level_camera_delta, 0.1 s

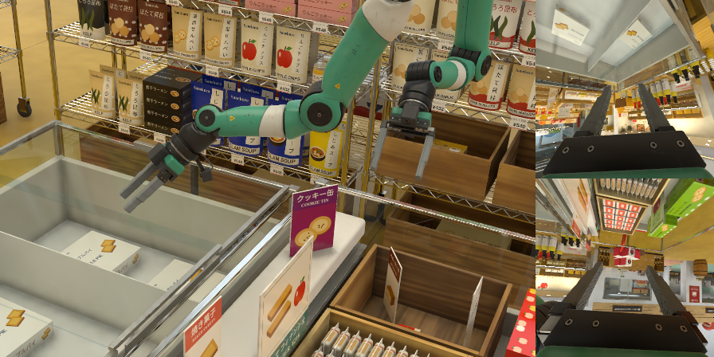R 286 722 1399, -29 53 -80, 94 0 -35, 80. L -262 830 1429, -71 67 -22, 29 0 -96, 50. Base. Camera 1120, 2 47 88, 100 -4 0

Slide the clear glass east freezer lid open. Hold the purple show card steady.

R500500500 L500500500 B523488448
